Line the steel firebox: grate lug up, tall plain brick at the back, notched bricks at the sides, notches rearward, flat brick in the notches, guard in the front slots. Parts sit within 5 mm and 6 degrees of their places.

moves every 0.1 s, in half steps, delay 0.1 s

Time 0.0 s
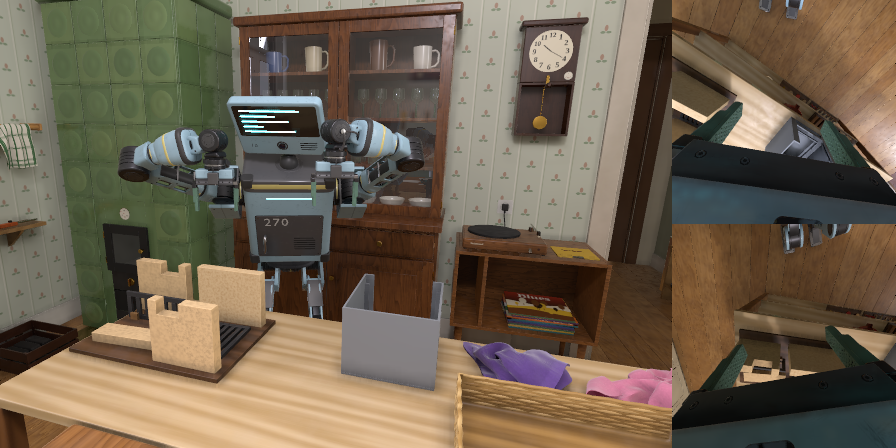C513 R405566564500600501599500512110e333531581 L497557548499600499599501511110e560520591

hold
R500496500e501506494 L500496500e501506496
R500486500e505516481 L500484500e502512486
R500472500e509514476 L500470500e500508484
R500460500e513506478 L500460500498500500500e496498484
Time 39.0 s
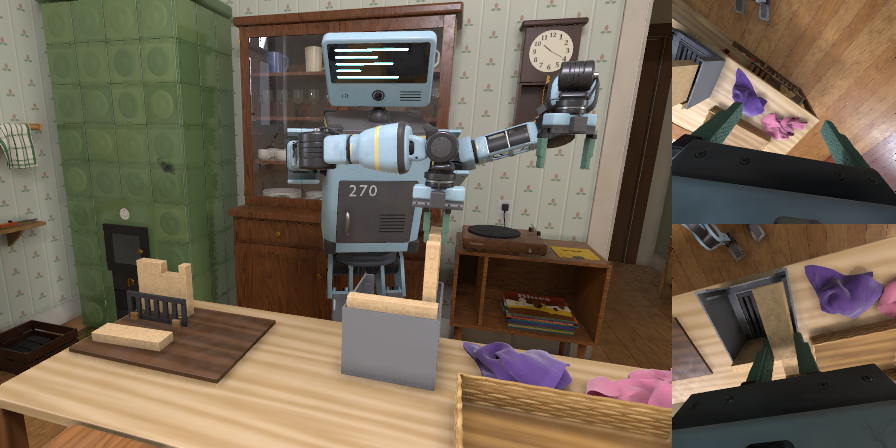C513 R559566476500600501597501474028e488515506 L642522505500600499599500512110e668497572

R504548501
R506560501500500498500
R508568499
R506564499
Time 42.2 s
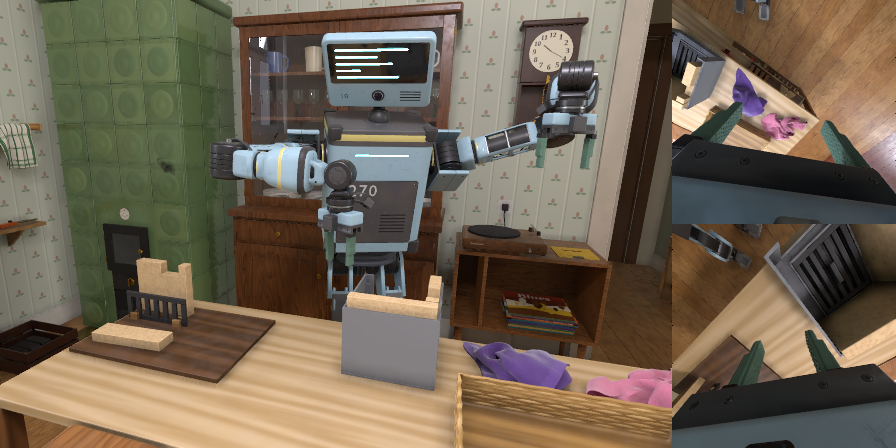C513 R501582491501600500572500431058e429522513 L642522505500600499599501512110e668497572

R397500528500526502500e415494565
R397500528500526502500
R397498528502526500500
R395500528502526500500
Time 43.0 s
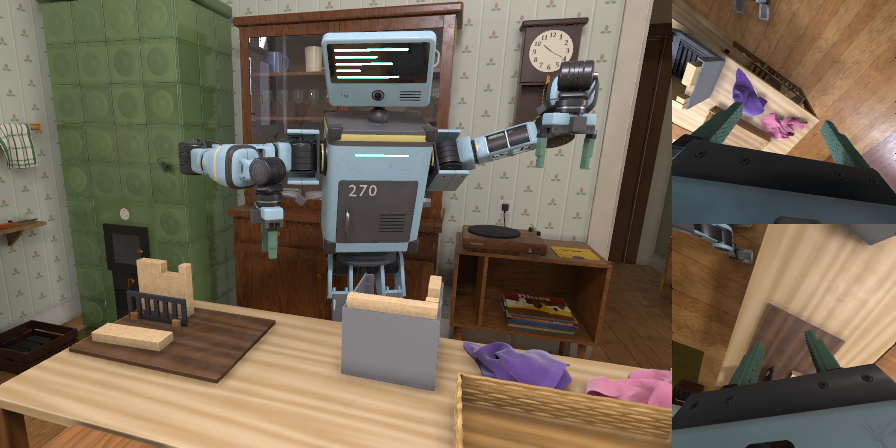C513 R455582503501600500539500408058e395523548 L642522505500600499599501512110e668497572

R397500530500526500500
R397500528500524502500
R397500528502526502500
R397500528502526500500
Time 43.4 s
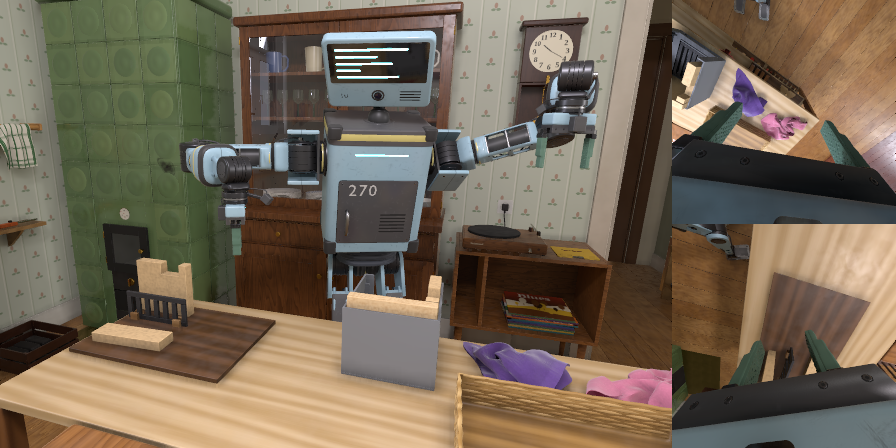C513 R433582510501600500520500402058e388524570 L642522505500600499599500512110e668497572

R395500528500526500500e492508580
R397498530500526502500e497512573
R399498529500526502500
R397500528500526500500
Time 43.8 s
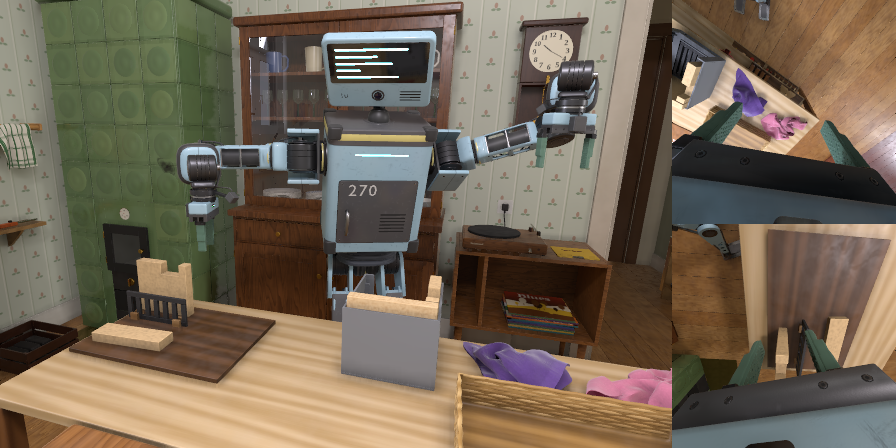C513 R410582516501600500500500400058e386525588 L642522505500600499599500512110e668497572

R397500528500526500500
R397500530500526500500e504502540
R403502529500522502500e504506528
R415502525500516502500e503502520
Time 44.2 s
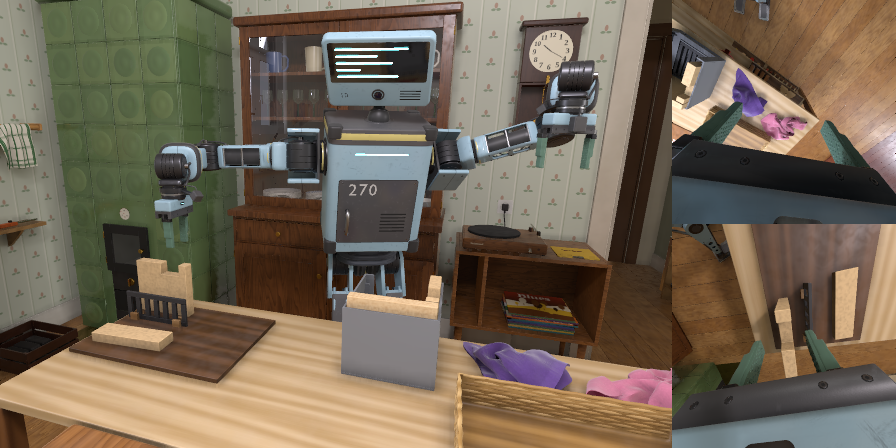C513 R387582522502600500480500402058e387525598 L642521505500600499599501512110e668497572

R436508518500510502500e501502510
R459510508500506500500e500500502
R479514505
hold
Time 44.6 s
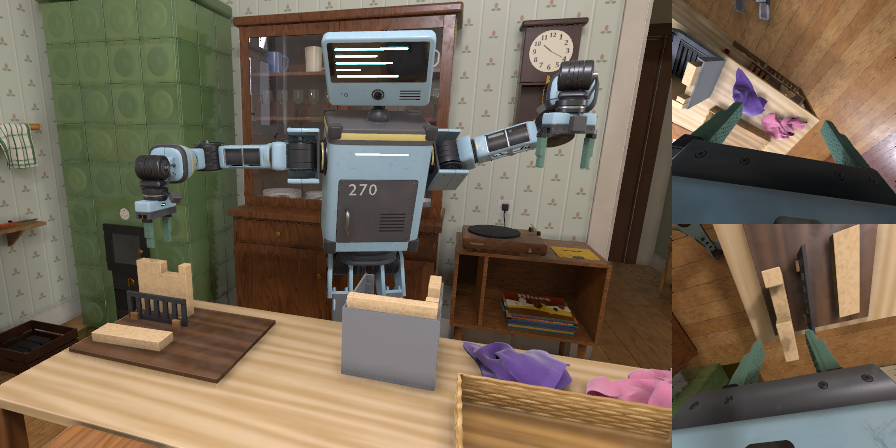C513 R374584525502600500473501404058e387526601 L642522505500600499599500512110e668497572

R500500500
hold
hold
hold
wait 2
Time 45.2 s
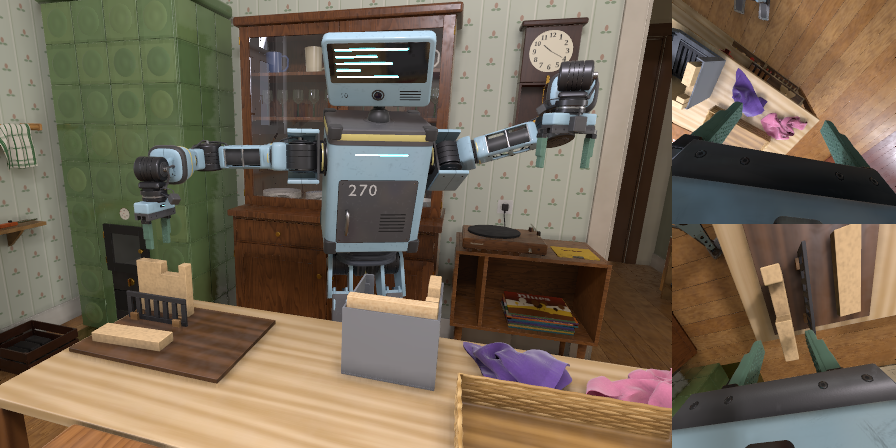C513 R374585525501600500474500404058e387526601 L642522505500600499599500512110e668497572

R502500498
hold
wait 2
R500518500
R500538500
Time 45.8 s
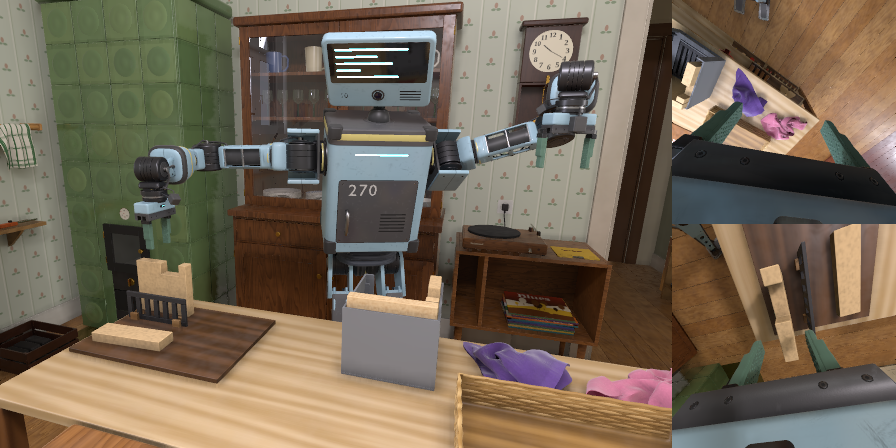C513 R374585525501600500474500404058e387526601 L642522505500600499599500512110e668497572

R500556498
R502562498
R502554498e499506492
R500540500498500502460e499506496
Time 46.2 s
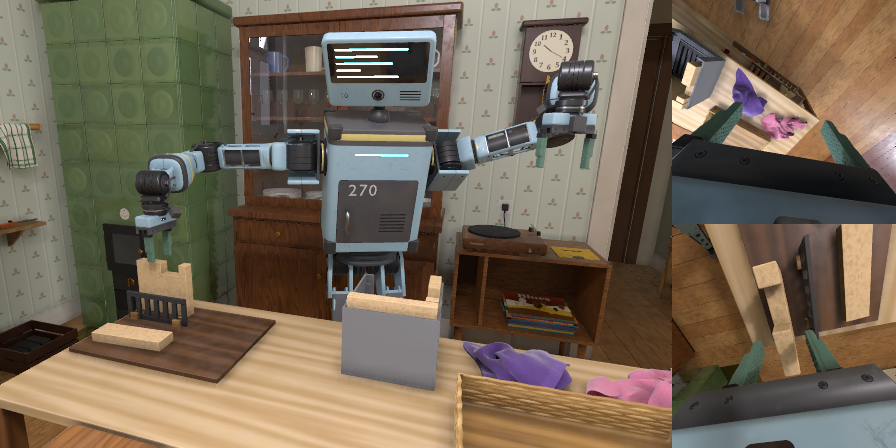C513 R375596524502600500474501404058e387525599 L642522505500600499599500512110e668497572

R500526500498500502460e500504498
R500516500500500500460
R500504498500500498460
R500500500500500500472
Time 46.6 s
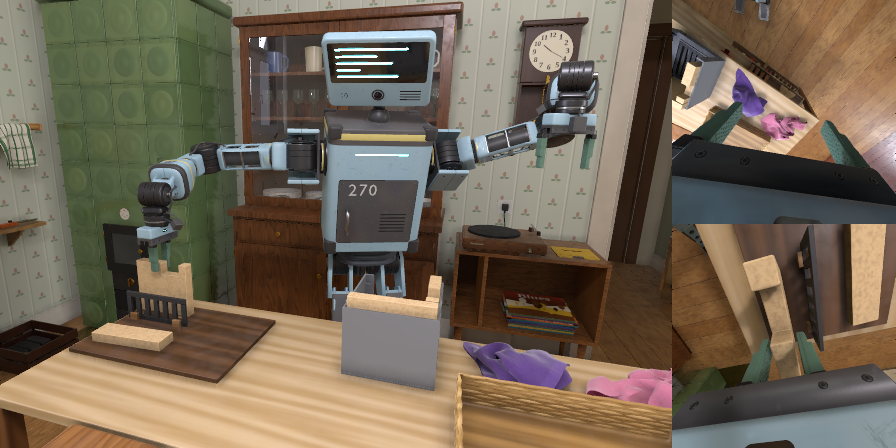C513 R375602524501600500473500404028e387526598 L642522505500600499599500512110e668497572

hold
hold
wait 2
R500482500
R502460500500502500500
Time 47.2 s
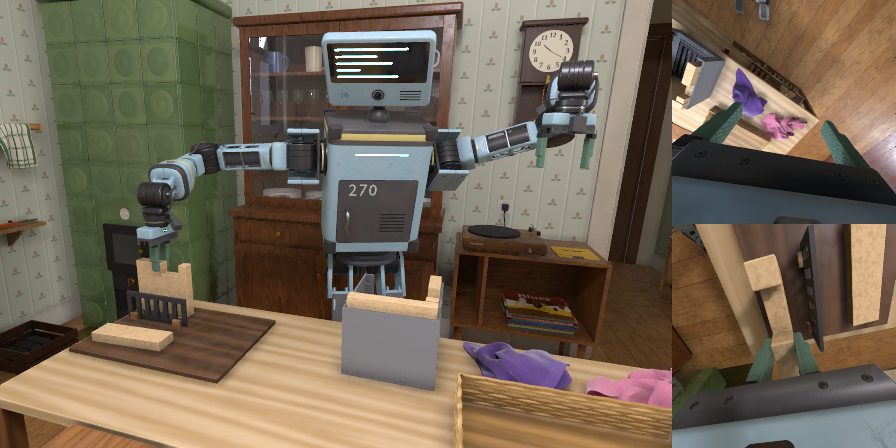C513 R375602524501600500473500404028e387526598 L642522505500600499599500512110e668497572

R507426495498506500500
R516394496498514500500e502498514
R527386494498522500500e501500508
R539394488498526498500
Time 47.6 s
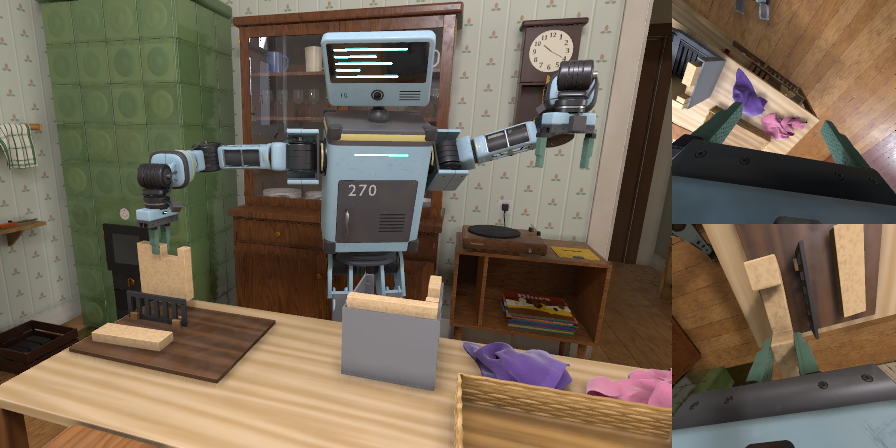C513 R376586524500600501466501406028e387526600 L642521505500600499599500512110e668497572

R554406484498528498500
R570414481498528500500
R582424478498528500500e496502472
R589434476498530498500e496504460
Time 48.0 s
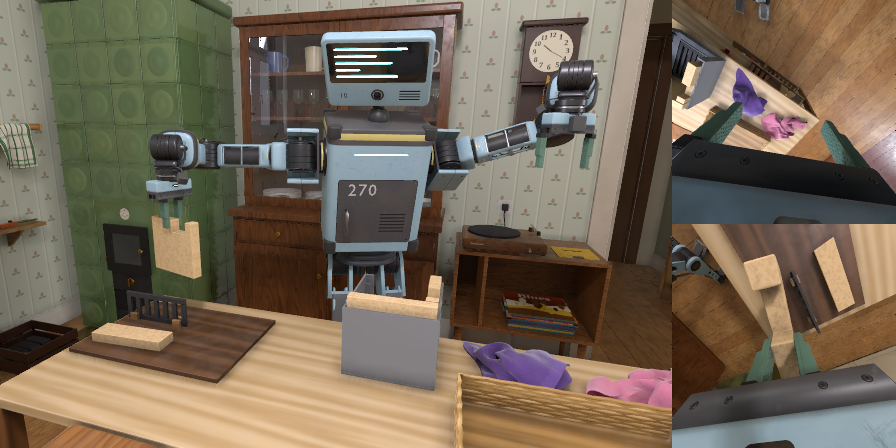C513 R389567521500600500447500415028e387524598 L641522505500600499599500512110e668497572

R593446474498530498500
R597456473500528500500
R601462473500528500500
R603470472498528500500
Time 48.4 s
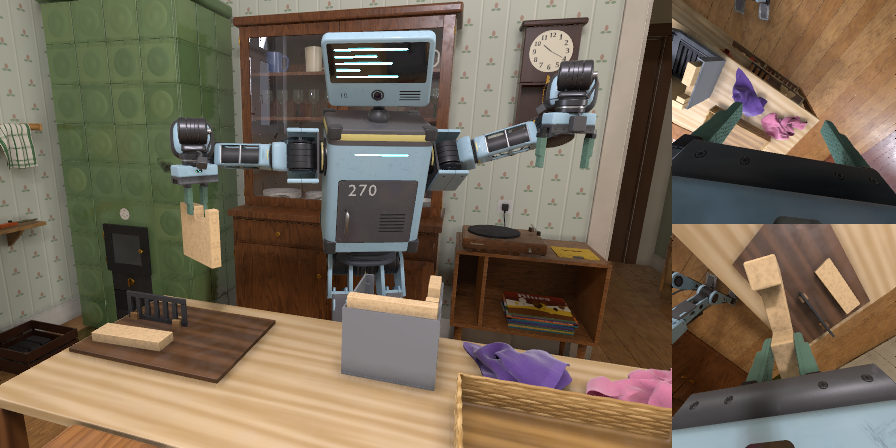C513 R409558516500600501429501430028e386524588 L642521505500600499599500512110e668497572

R603474472498528498500
R603478472500528498500
R603484472500528500500
R605486472498528500500
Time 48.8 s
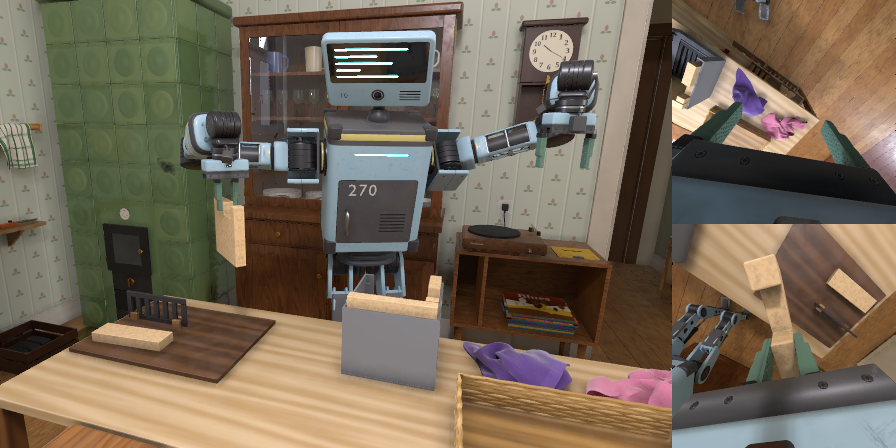C513 R432554510500600501415501447028e387521572 L642522505500600499599500512110e668497572

R605488474498528498500
R605490474500528498500e533482412
R603492474500528500500e543482409
R603490472498528500500e551482409
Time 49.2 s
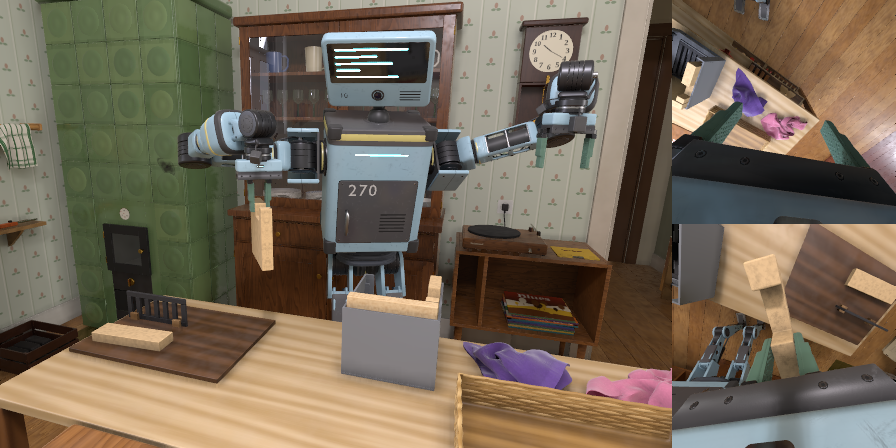C513 R454553504500600501406501466028e393518552 L642522505500600499599500512110e668497572

R603492472500528500500e558482412
R603492472500528500500e562480418
R603492474500528500500e567482423
R603490474498530498500e576484428
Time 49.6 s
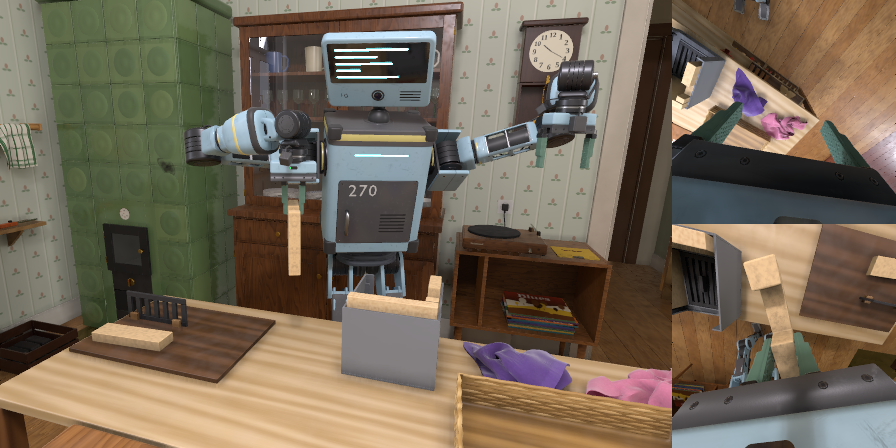C513 R477554499500600501401500488028e406515533 L642522505500600499599500512110e668497572

R603492474498530500500e579484433
R603492474498528500500e586484439
R603492474500528500500e589484446
R599490475500528498500e590486454
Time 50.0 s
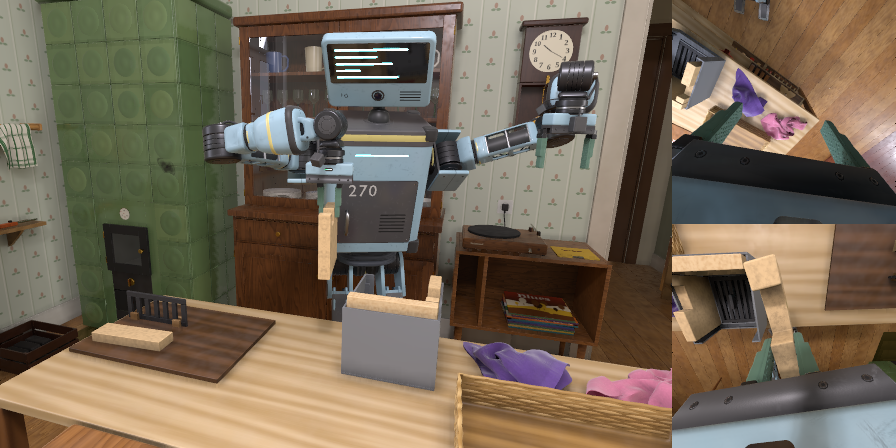C513 R500553493500600501401500510028e425512517 L642522505500600499599500512110e668497572

R590492478498522500500e583488463
R576492482498516500500e573488473
R556490485e552488484
R535490491500502500500e535492491
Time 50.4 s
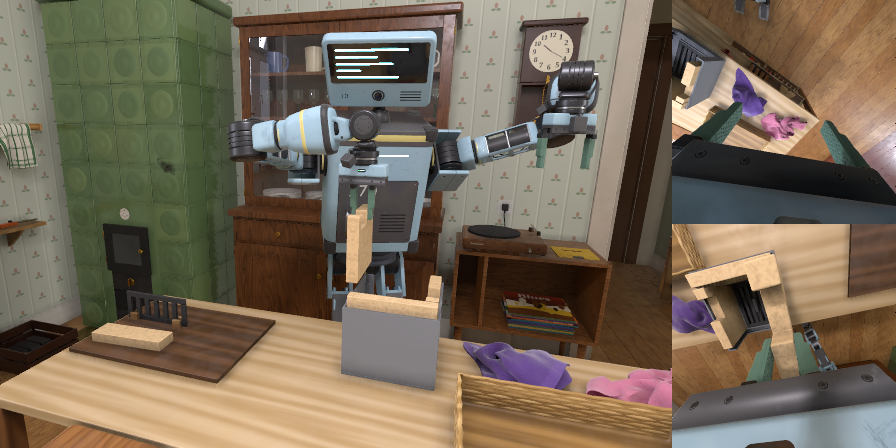C513 R519553488500600501403500526028e443510509 L642522505500600499599500512110e668497572

R514492498e516496496
Re502496500
hold
R500490500
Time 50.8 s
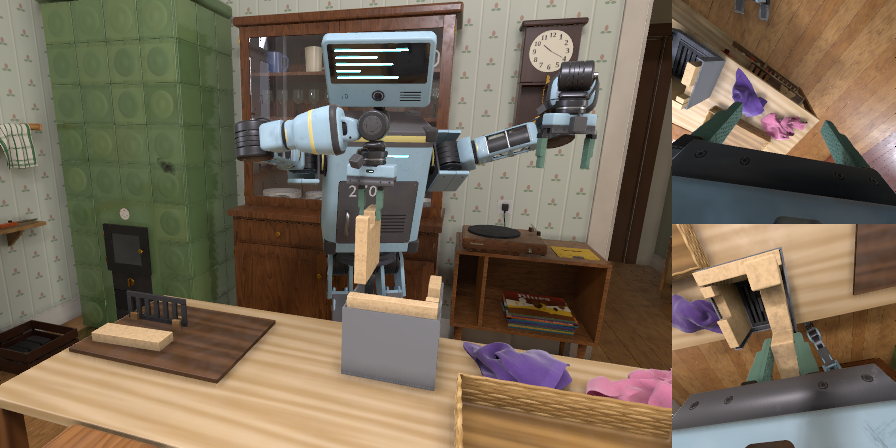C513 R522553487500600501403499526028e448509507 L642522505500600499599500512110e668498572

R500492500498500500500
hold
hold
hold
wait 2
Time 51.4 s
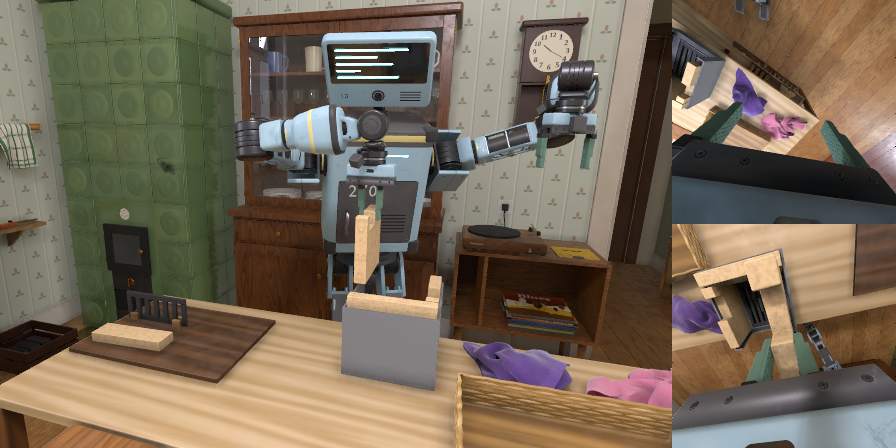C513 R522553487500600501403499526028e448509507 L642522505500600499599500512110e668497572

hold
R500490502
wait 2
R500492502
R500496502
R500512502
R500528500500502500500
R499540496
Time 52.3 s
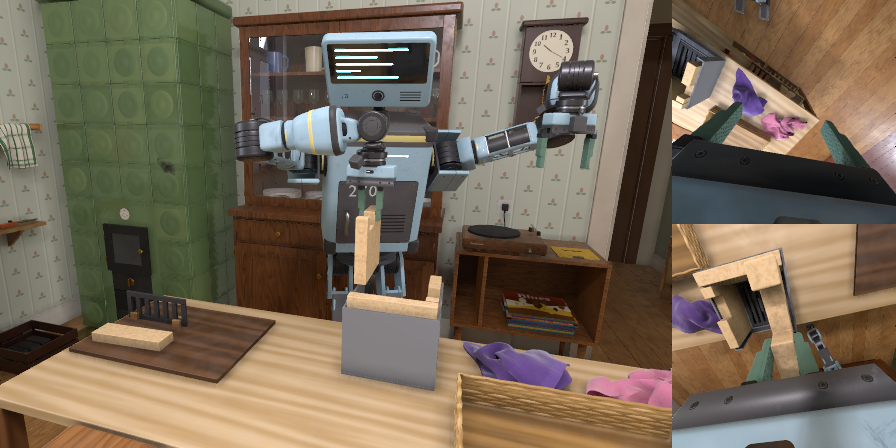C513 R522555488500600501403500526028e447510507 L642522505500600499599500512110e668497572

R499542492
R497542492
R497538496
R496542501
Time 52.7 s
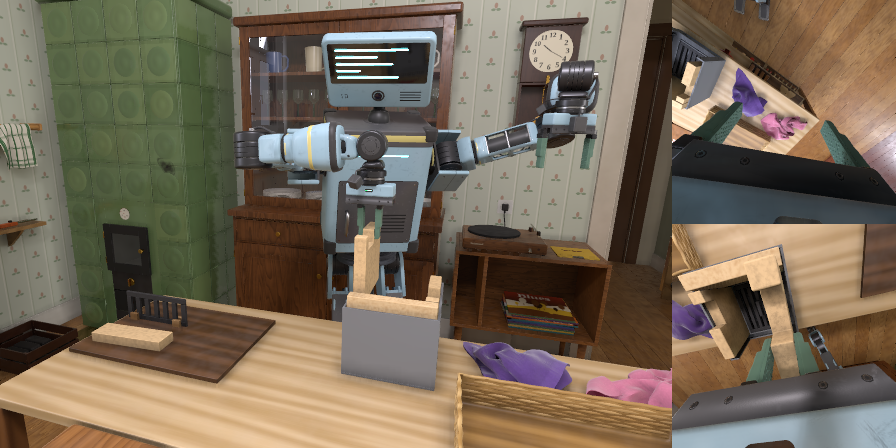C513 R522566486500600501404500527028e447516507 L642522505500600499599500512110e668497572

R496548503
R492560503500500502500
R493568505501500504500e498530500
R493566505e502528502
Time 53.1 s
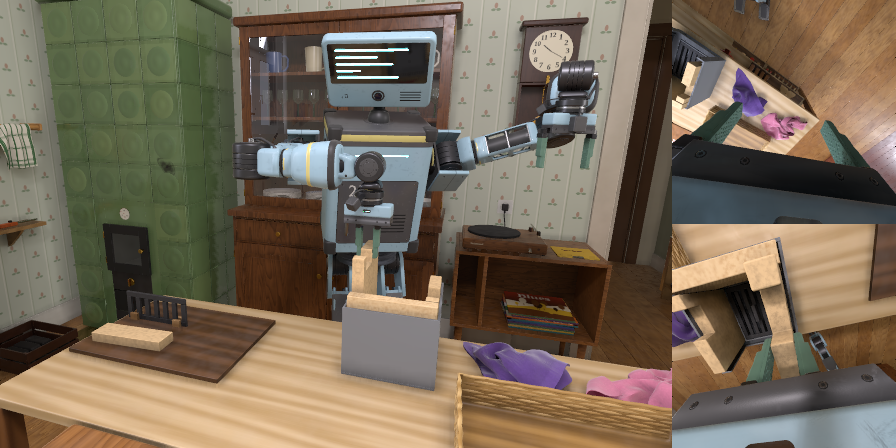C513 R520579486500600501404500527028e446522507 L642522505500600499599500512110e668497572

R496554503e502526502
R498538502e502520500
R498526502e502514500
R498514500500500500500e500506500
